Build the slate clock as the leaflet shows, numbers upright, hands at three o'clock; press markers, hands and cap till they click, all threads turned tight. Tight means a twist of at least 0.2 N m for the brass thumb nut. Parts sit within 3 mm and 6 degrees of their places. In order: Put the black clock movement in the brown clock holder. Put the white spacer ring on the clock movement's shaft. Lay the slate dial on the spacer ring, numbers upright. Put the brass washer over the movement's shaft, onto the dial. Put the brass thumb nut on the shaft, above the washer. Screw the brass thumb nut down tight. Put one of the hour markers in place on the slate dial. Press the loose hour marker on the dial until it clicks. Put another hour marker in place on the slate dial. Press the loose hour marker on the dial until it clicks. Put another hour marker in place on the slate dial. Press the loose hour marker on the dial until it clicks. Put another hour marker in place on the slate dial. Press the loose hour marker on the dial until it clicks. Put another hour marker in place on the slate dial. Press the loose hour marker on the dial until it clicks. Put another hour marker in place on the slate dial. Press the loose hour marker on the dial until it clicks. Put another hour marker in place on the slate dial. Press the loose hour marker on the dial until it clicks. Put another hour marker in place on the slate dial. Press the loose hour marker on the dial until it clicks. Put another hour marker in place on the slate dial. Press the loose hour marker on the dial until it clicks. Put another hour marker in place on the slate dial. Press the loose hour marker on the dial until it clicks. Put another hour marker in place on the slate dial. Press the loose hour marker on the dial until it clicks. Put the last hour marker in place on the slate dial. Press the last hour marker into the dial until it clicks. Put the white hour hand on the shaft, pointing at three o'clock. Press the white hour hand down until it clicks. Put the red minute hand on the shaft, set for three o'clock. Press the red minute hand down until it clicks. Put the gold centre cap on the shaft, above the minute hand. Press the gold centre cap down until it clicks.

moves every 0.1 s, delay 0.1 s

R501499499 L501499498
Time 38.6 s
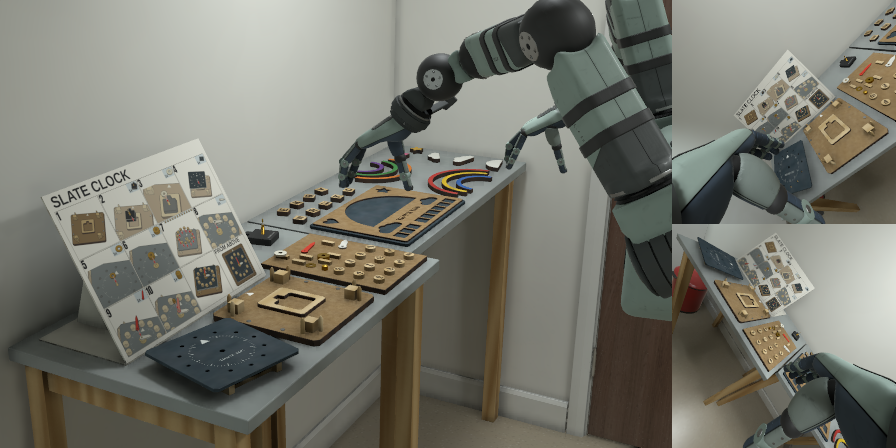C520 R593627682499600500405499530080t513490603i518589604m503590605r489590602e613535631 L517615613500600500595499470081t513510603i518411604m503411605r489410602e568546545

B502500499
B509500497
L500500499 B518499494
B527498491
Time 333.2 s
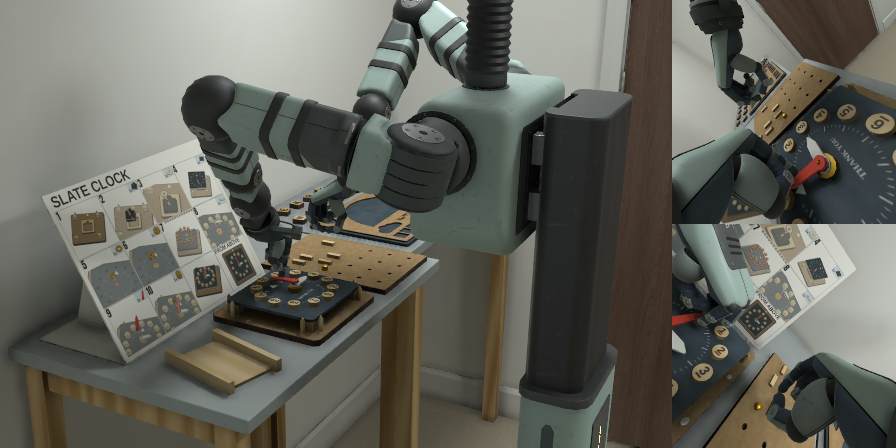C520 R495662683500600500415500552000t515532591i516547592m506536562r492534555e538560704 L475672656500600500468500405000t518463567i514460605m505464562r492466555e458577580

R500499497 L501488499500496500500
R497499488 L500483495500495500500e499491490
R492499476 L498479488500494500500
R487499466 L494482473500494500500
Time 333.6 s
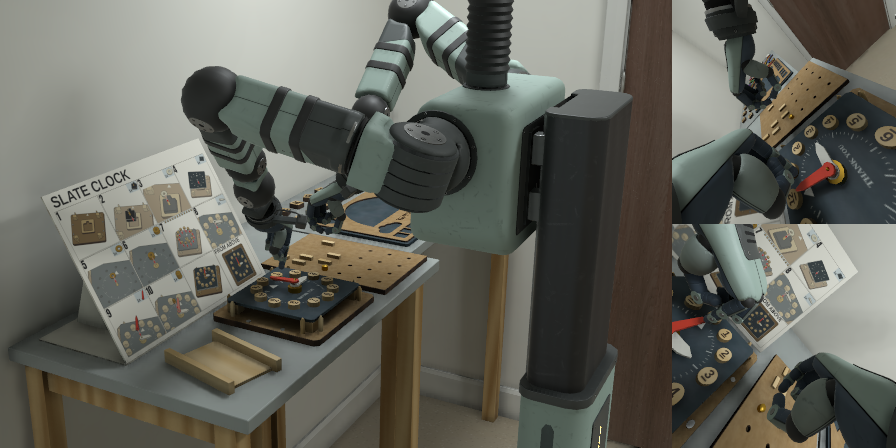C520 R494662680500600500415500552000t515532591i516547592m506536562r492534555e536560702 L475667655499600500475500403000t518463567i514460605m505464562r492466555e458574578

R483499459 L489487458500494500500
R481499453e465502456 L488492450500494499500
R482500451e469505455 L488494449500495500500
R484505456e474509459 L489495453500495500500
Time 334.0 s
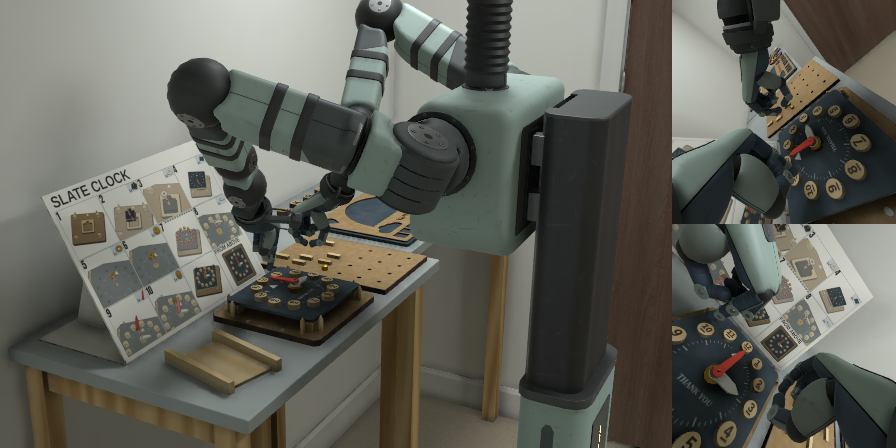C520 R486662661500600500415500552000t515532591i516547592m506536562r492534555e521559685 L470662637500600500484500401000t518463567i514460605m505464562r492466555e457568562

R486510464 L490496459500495500500
R492515479 L493497468499494500500
R498517492 L495498477499495500500
R501514500 L498498489499497500500
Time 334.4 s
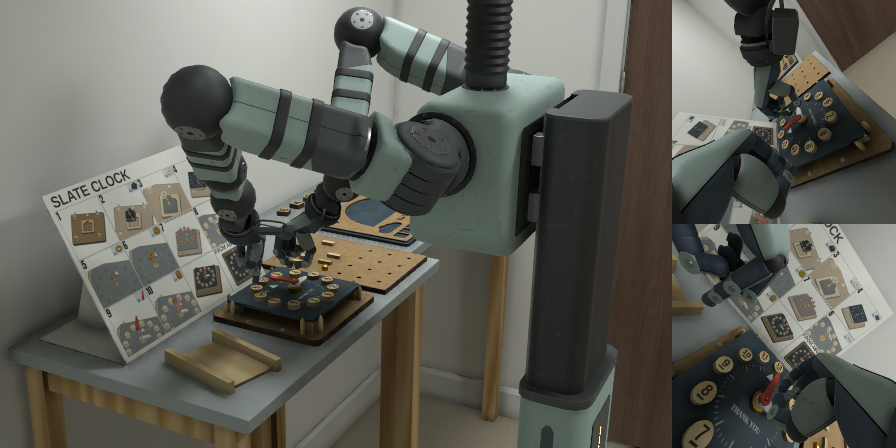C520 R481667648501600500415500552000t515532591i516547592m506536562r492534555e511564669 L466660620500600500492500400000t518463567i514460605m505464562r492466555e458566543

R501509501 L501499497
R501505501
hold
hold
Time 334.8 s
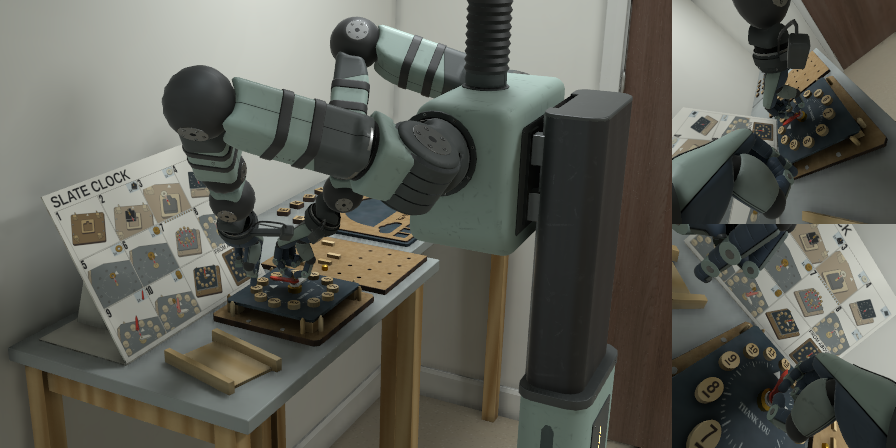C520 R481671648501600500415500552000t515532591i516547592m506536562r492534555e510568668 L466660618500600500494500400000t518463567i514460605m505464562r492466555e459566539

L501499500
hold
hold
R502499501 L501499502
R502499501
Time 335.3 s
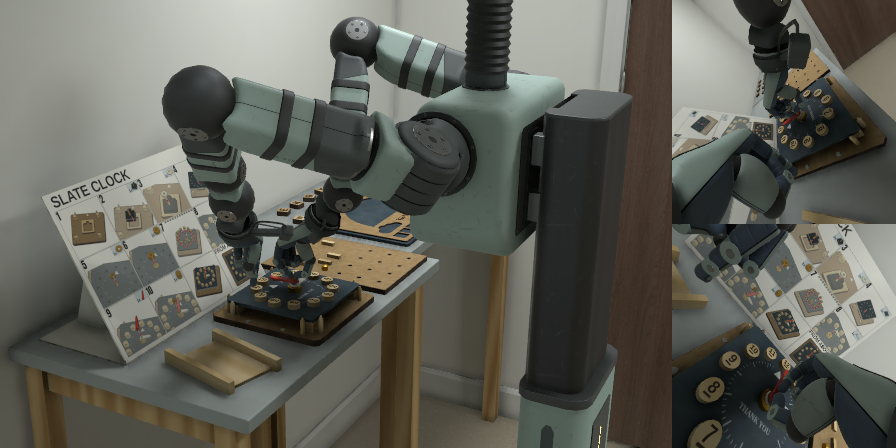C520 R481671648500600500415500552000t515532591i516547592m506536562r492534555e510568668 L466660618500600500494500400000t518463567i514460605m505464562r492466555e459566539

L502500501
hold
hold
hold
R502503501
